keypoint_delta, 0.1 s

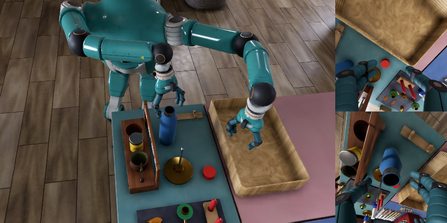R 58 850 701, 16 97 -20, 75 1 66, 84, tips 0 -51 145, 12 50 147, -12 50 147. L 315 844 568, -1 100 -1, 66 0 -75, 62, tips 0 40 145, 12 -39 147, -12 -39 147. Base. Camera 1069, 5 78 63, 100 -6 0

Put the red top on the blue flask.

R500535500497499497504499503t500500500i500500500m500500500 L500500500503500496497500503t500501500i500500500m500499500 B500500500
